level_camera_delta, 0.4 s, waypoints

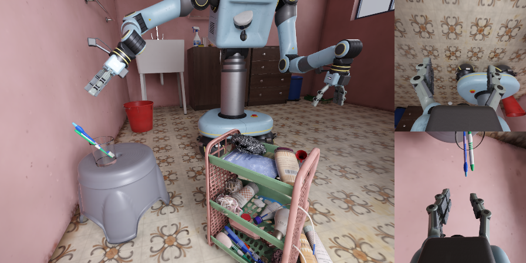R -366 77 633, -60 69 -40, 52 -4 -85, 43. L 572 188 804, -4 98 17, -98 0 -22, 104. Camera 599, -1 35 94, 100 3 0

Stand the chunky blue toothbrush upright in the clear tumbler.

R500478499501500499500 L500500500
